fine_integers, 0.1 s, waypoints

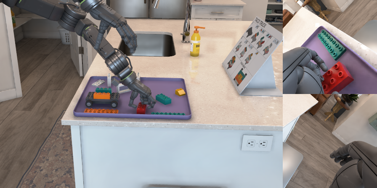R 576 -82 339, 0 0 -100, 100 0 0, 81, tips 13 -10 103, 18 89 104, 3 90 105, -11 90 102, -24 88 86. L 606 224 12, 0 0 -100, -100 -2 0, 26, tips 14 -13 90, 13 -66 92, 6 -37 62, -8 -34 55, -18 -33 50. Base. Camera 779 -954 588, -14 91 -40, 99 15 1
57580,-8221,33879,-22212,-22210,40,8060,1255,-1036,10329,1774,8899,10427,331,8962,10528,-1054,8990,10218,-2366,8784,8576,60587,22445,1188,-22418,21968,-2,2620,1357,-1275,9049,1309,-6638,9159,556,-3671,6209,-802,-3416,5518,-1824,-3291,4963,0,0,0

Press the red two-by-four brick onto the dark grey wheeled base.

57534,-8218,33897,-22210,-22213,20,8060,1252,-1034,10330,1776,8898,10428,330,8961,10529,-1056,8989,10218,-2368,8783,8577,60619,22494,929,-22257,22113,-42,2615,1351,-1261,9048,1333,-6576,9087,557,-3672,6219,-807,-3405,5498,-1772,-3292,4789,6,73,5
